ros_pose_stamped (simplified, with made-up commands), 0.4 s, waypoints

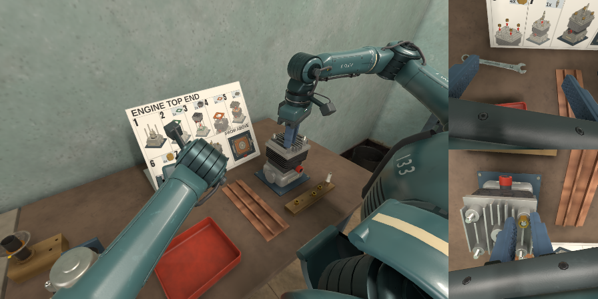R 399 -45 184, 0 0 -100, -29 96 0, 19. L 433 267 183, 69 -13 -71, -18 -98 1, 110. Base. Camera 70 389 525, 69 -43 -58, -54 -84 -2
right_pose: {position: {x: 0.3987, y: -0.0448, z: 0.1841}, orientation: {x: -0.146, y: 0.989, z: 0.001, w: 0.001}}
right_gripper: {position: 0.0194}
left_pose: {position: {x: 0.4326, y: 0.2671, z: 0.1833}, orientation: {x: 0.921, y: -0.080, z: 0.380, w: 0.037}}
left_gripper: {position: 0.1100}
base: {forward: 0.0000, left: 0.0000, turn_left: 0.000}

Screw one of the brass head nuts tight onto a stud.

right_pose: {position: {x: 0.3983, y: -0.0447, z: 0.1838}, orientation: {x: -0.187, y: 0.982, z: 0.000, w: 0.001}}
right_gripper: {position: 0.0084}
left_pose: {position: {x: 0.4326, y: 0.2672, z: 0.1833}, orientation: {x: 0.921, y: -0.080, z: 0.380, w: 0.037}}
base: {forward: -0.0006, left: 0.0001, turn_left: 0.000}
